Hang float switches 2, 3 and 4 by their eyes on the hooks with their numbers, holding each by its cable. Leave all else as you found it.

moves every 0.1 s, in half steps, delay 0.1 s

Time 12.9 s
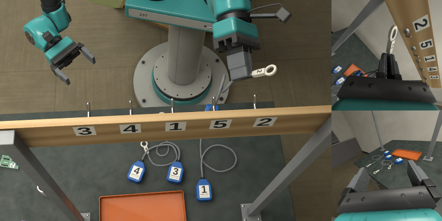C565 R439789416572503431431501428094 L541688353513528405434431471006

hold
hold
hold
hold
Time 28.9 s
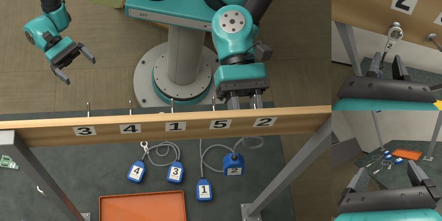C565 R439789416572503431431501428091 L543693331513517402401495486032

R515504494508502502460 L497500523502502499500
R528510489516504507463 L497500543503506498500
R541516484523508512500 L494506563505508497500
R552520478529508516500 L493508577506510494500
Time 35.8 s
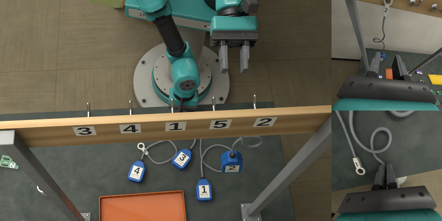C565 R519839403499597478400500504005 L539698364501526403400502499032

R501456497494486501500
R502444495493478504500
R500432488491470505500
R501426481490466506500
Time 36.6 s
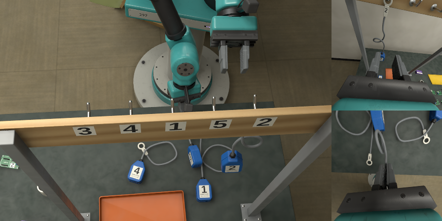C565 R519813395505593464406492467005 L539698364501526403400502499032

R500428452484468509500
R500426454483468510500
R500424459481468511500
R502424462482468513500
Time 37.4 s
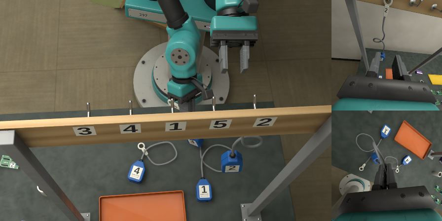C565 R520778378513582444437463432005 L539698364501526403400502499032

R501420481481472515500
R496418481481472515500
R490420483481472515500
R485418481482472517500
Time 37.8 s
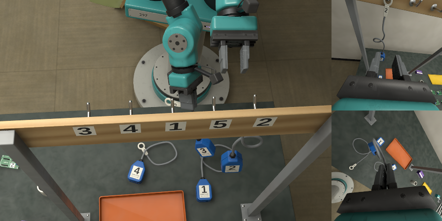C565 R519762374516576437455449427005 L539698364501526403400502499032

R477418479480474518500
R468418476479476519500
R458420478480478521500
R452422476480478522500
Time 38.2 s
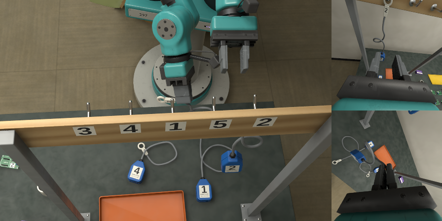C565 R514745370518568429478433429005 L539698364501526403400502499032

R444426474479480523500
R440428474480482525500
R436430476480482525500
R432434474481482527500
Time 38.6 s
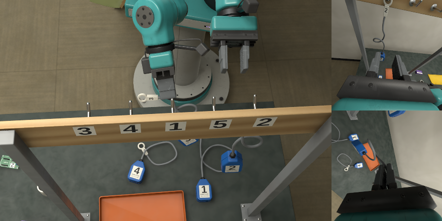C565 R501729365518561422502421439005 L539698364501526403400502499032

R430436473480484530500
R432436474480486530500
R431436472480488530500
R436436472480488530500
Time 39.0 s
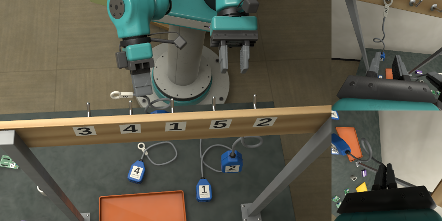C565 R486715359515552416526416453005 L539698364501526403400502499032

R439438470480488530500
R444434470480490530500
R451436470482492529500
R461438471482492526500
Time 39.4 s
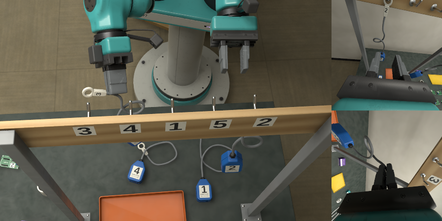C565 R474701352512542410548418468005 L539698364501526403400502499032

R473446472483492523500
R481454474486494519500
R488462479488496516500
R494470485491498512500
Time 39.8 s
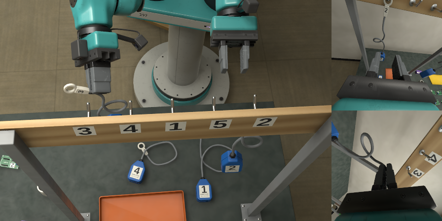C565 R468690347510534406562425480005 L539698364501526403400502499032

R499482489493498508500
R499488494496498505500
R498494497
hold
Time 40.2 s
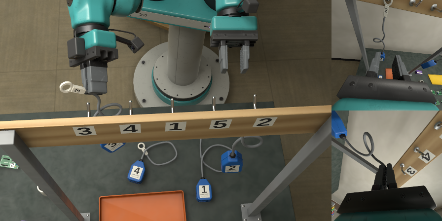C565 R468686344510530405567427484005 L539698364501526403400502499032

hold
hold
hold
hold
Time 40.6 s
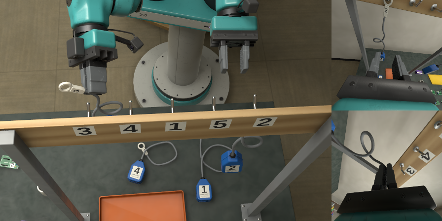C565 R468686344510530405567427484005 L539698364501526403400502499032

hold
hold
hold
hold
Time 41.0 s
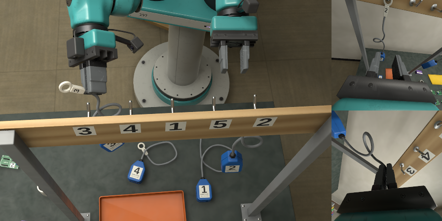C565 R468686344510530405567427484005 L539698364501526403400502499032

hold
hold
hold
hold
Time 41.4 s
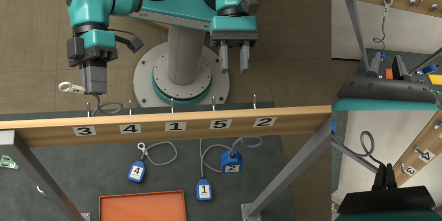C565 R468686344510530405567427484005 L539698364501526403400502499032

hold
hold
hold
hold
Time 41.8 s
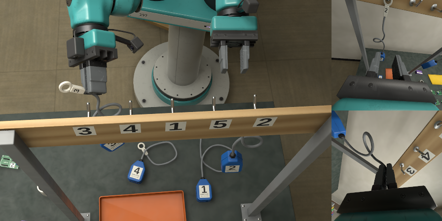C565 R468686344510530405567427484005 L539698364501526403400502499032

hold
hold
hold
hold
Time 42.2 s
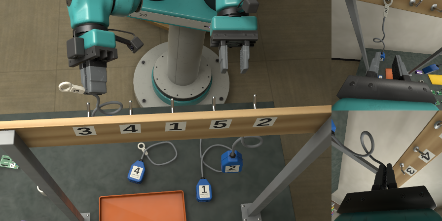C565 R468686344510530405567427484005 L539698364501526403400502499032

hold
hold
hold
hold
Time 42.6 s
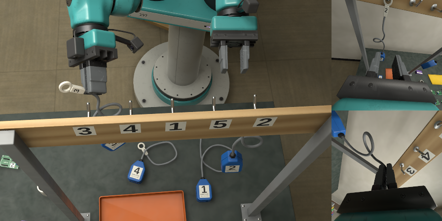C565 R468686344510530405567427484005 L539698364501526403400502499032

hold
hold
hold
hold
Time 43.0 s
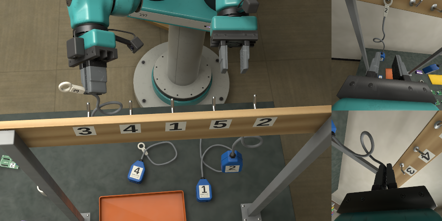C565 R468686344510530405567427484005 L539698364501526403400502499032

hold
hold
hold
hold
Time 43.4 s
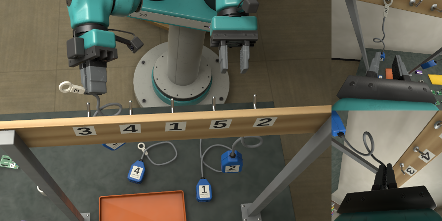C565 R468686344510530405567427484005 L539698364501526403400502499032

hold
hold
hold
hold
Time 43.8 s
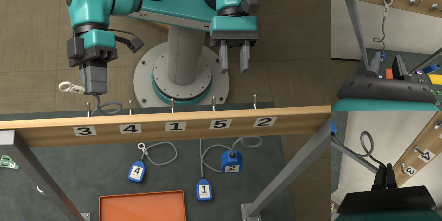C565 R468686344510530405567427484005 L539698364501526403400502499032

hold
hold
hold
hold
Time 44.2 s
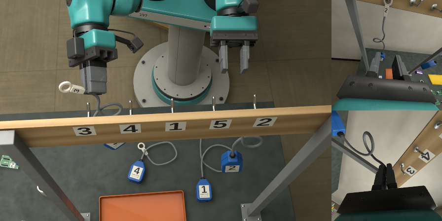C565 R468686344510530405567427484005 L539698364501526403400502499032

hold
hold
hold
hold
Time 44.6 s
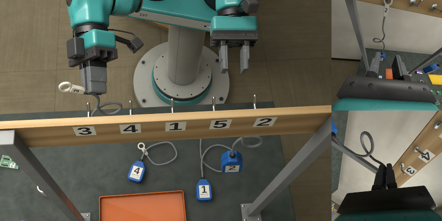C565 R468686344510530405567427484005 L539698364501526403400502499032

hold
hold
hold
hold
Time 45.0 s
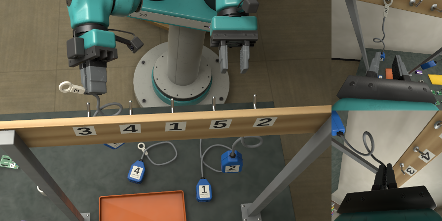C565 R468686344510530405567427484005 L539698364501526403400502499032

hold
hold
hold
hold
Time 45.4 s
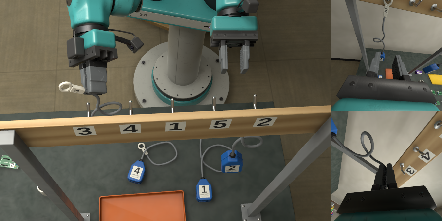C565 R468686344510530405567427484005 L539698364501526403400502499032

hold
hold
hold
hold
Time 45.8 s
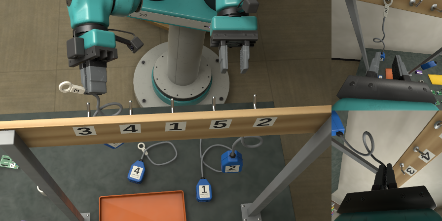C565 R468686344510530405567427484005 L539698364501526403400502499032

hold
hold
hold
hold
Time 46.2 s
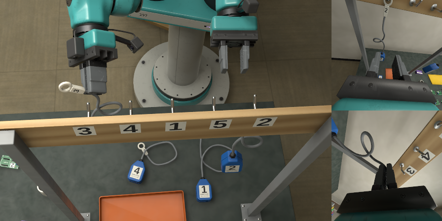C565 R468686344510530405567427484005 L539698364501526403400502499032

hold
hold
hold
hold
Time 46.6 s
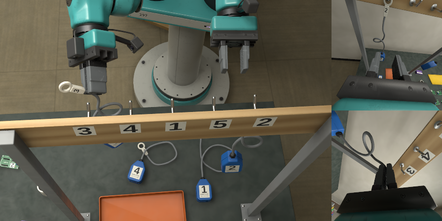C565 R468686344510530405567427484005 L539698364501526403400502499032

hold
hold
hold
hold
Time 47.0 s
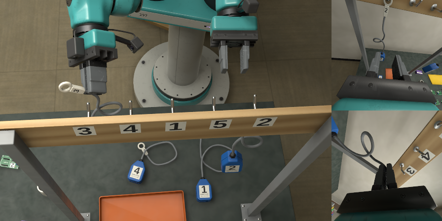C565 R468686344510530405567427484005 L539698364501526403400502499032

hold
hold
hold
hold
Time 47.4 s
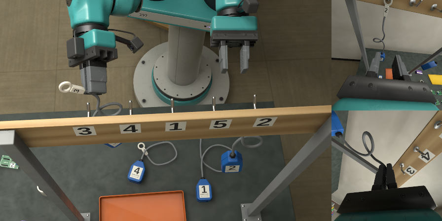C565 R468686344510530405567427484005 L539698364501526403400502499032

hold
hold
hold
hold
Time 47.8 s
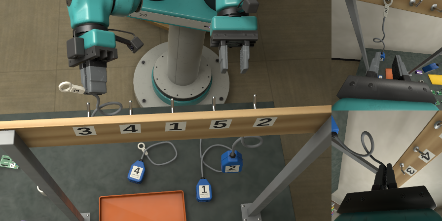C565 R468686344510530405567427484005 L539698364501526403400502499032

hold
hold
hold
hold
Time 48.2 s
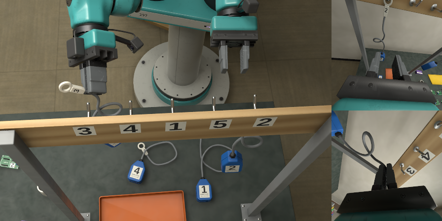C565 R468686344510530405567427484005 L539698364501526403400502499032

hold
hold
hold
hold
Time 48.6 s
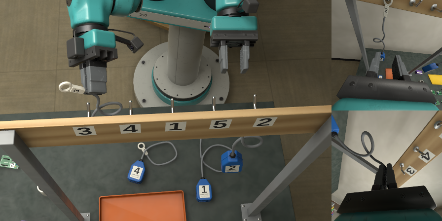C565 R468686344510530405567427484005 L539698364501526403400502499032

hold
hold
hold
hold
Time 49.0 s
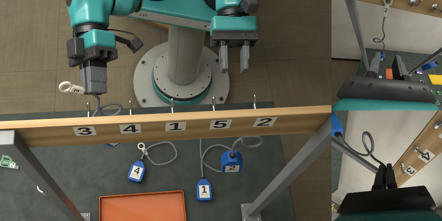C565 R468686344510530405567427484005 L539698364501526403400502499032

hold
hold
hold
hold
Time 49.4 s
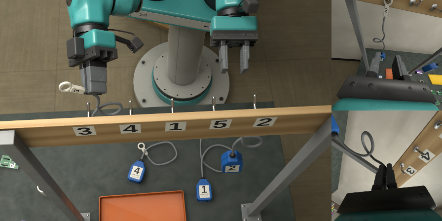C565 R468686344510530405567427484005 L539698364501526403400502499032

hold
hold
hold
hold
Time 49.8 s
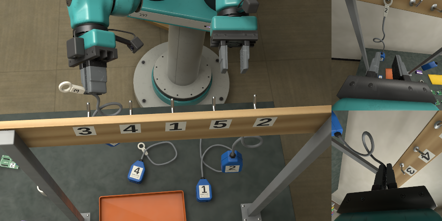C565 R468686344510530405567427484005 L539698364501526403400502499032

hold
hold
hold
hold
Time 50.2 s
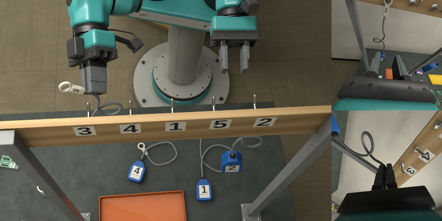C565 R468686344510530405567427484005 L539698364501526403400502499032

hold
hold
hold
hold
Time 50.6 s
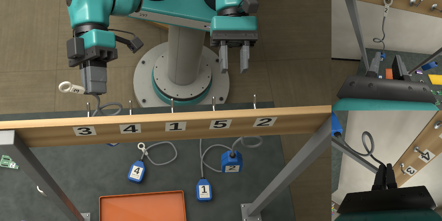C565 R468686344510530405567427484005 L539698364501526403400502499032

hold
hold
R503498498499500503500
R510496497499500507500
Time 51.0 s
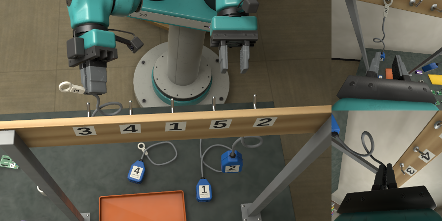C565 R468686344510530405567427484005 L539698364501526403400502499032

R517492493500500512500
R522490490497502515500
R526490485499502519500
R525490484499502519500
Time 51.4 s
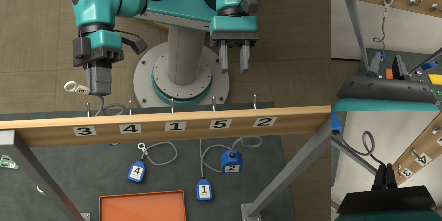C565 R472684342505530405575436484005 L539698364501526403400502499032

R520492482498502517500
R514496481497500515500
R509498483499500510500
R505502488499500507500
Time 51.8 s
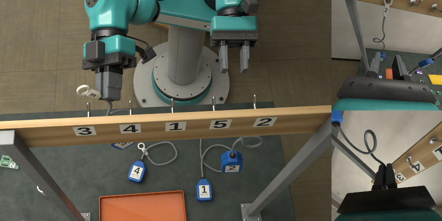C565 R475683339502530405581443484005 L539698364501526403400502499032

R504502486
R504502479
R506502474
R504504475
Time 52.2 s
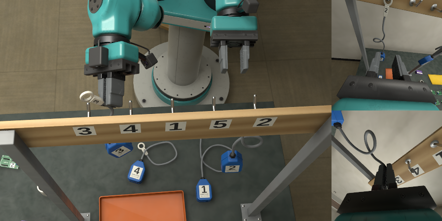C565 R476684335501530405582445484005 L539698364501526403400502499032

R503506480
R500510484
R501512486
R501514486
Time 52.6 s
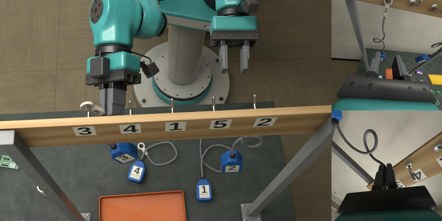C565 R477685331501530405582445484005 L539698364501526403400502499032

R502506487
R501502486
R501500486
R499502487499500503500
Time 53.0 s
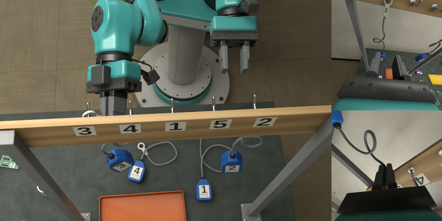C565 R477687328501530405582445484005 L539698364501526403400502499032

R494504490500500512500
R490508494498500522500
R486510496499500526500
R485510497497500527500
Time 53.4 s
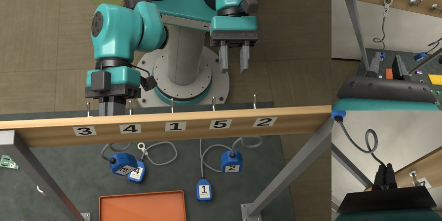C565 R476688326498529404588454484005 L539698364501526403400502499032

R486512496499500526500
R487508498498500524500
R492506498499500514500
hold
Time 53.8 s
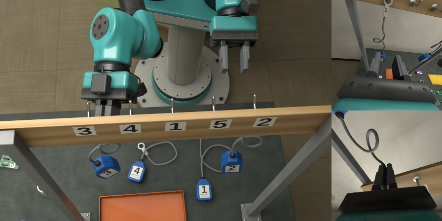C565 R473690325492527404594471484005 L539698364501526403400502499032

hold
hold
hold
hold
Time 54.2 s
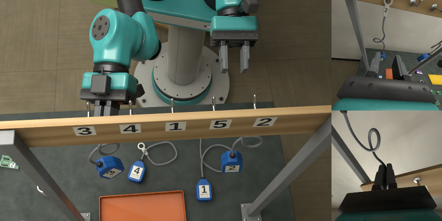C565 R473690325492527404595471484005 L539698364501526403400502499032

hold
hold
hold
hold
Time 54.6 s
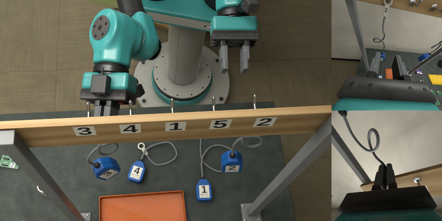C565 R473690325492527404595471484005 L539698364501526403400502499032

hold
hold
hold
hold
